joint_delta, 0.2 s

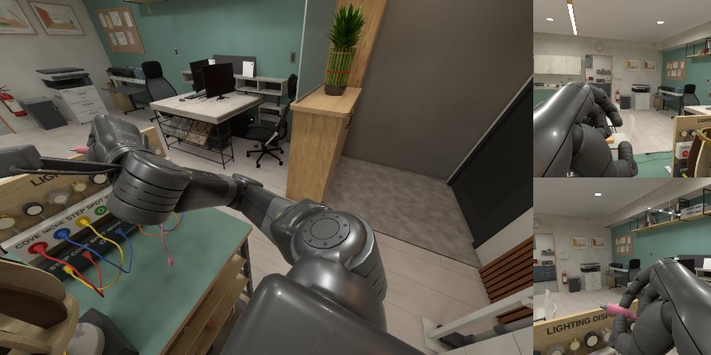R joints 62 29 -39 141 -7 -111 84, 458 -170 453, 86 18 -48, 47 -63 62, 1, tips 18 34 106, 19 55 108, 7 45 62, -10 43 56, -22 42 51. L joints 25 46 62 118 99 -97 28, 289 418 473, 50 -71 -48, -78 -13 -61, 10, tips 17 -29 107, 18 -64 108, 6 -43 74, -10 -40 66, -21 -39 60. Torso joints 373. Base. Head -61 38. Camera 34 -73 618, 38 -69 -61, -87 -49 0

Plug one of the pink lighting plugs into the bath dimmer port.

R510479481474433461483499t501512494i503487491m500500500r500500500l500500500 L500501499500500500501501t500500500i500500500m500499500r500500500l500500500 B500500500
